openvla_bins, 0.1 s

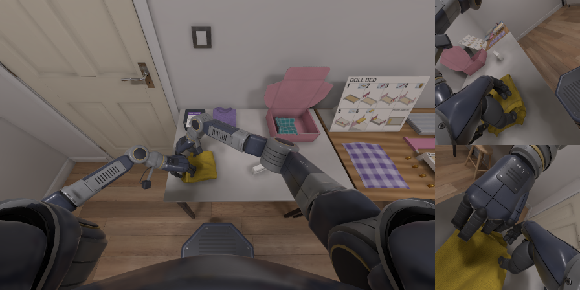R -142 57 752, 14 54 83, -98 18 4, 37, tips 15 21 124, 24 73 125, 6 73 125, -10 40 66, -21 39 60. L -146 139 693, 14 54 83, -98 19 4, 37, tips 15 -21 124, 24 -73 125, 6 -73 126, -10 -40 66, -21 -39 59. Base. Head 0 56. Camera 1487, 0 -56 -83

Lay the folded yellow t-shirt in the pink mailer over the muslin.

128 129 130 128 128 128 97 128 128 128 128 128 128 128 128 128 128 128 128 128 128 128 128 129 130 128 128 128 97 128 128 128 128 128 128 128 128 128 128 128 128 128 128 128 128 128 128 128 128
